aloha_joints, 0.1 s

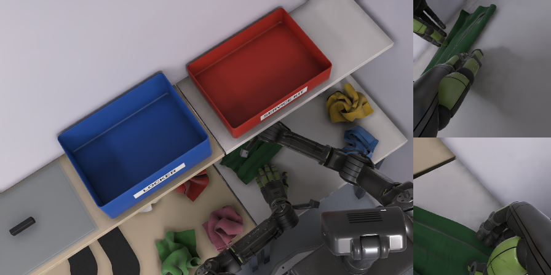R joints 40 7 -38 72 15 -66 22, 606 -58 18, 0 0 -100, 98 21 0, 29, tips 15 25 124, 21 68 125, 4 69 125, -12 70 122, -28 71 109. L joints 39 21 -86 110 0 -77 71, 375 -31 -16, 9 -2 -100, -94 32 -9, 30, tips 56 -104 74, 27 -144 96, 5 -154 102, -18 -146 97, -40 -121 88. Torso joints 429. Base. Camera -57 321 1932, 36 -13 -92, -55 -83 -10
[0.681, 0.363, -1.496, 1.927, 0.007, -1.348, 1.245, 0.31, 0.056, -0.104, 0.074, 0.027, -0.144, 0.096, 0.005, -0.154, 0.102, -0.018, -0.146, 0.097, -0.040, -0.121, 0.088, 0.702, 0.122, -0.659, 1.249, 0.256, -1.160, 0.392, 0.30, 0.015, 0.025, 0.124, 0.021, 0.068, 0.125, 0.004, 0.069, 0.125, -0.012, 0.070, 0.122, -0.028, 0.071, 0.109, 0.429, 0.000, 0.000, 0.000]

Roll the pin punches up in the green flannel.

[0.679, 0.362, -1.496, 1.921, 0.008, -1.343, 1.246, 0.31, 0.056, -0.104, 0.074, 0.027, -0.144, 0.097, 0.005, -0.154, 0.102, -0.018, -0.145, 0.097, -0.040, -0.123, 0.085, 0.699, 0.123, -0.659, 1.252, 0.255, -1.161, 0.393, 0.30, 0.015, 0.024, 0.124, 0.021, 0.068, 0.125, 0.004, 0.068, 0.125, -0.012, 0.070, 0.122, -0.028, 0.071, 0.109, 0.429, 0.000, 0.000, 0.000]
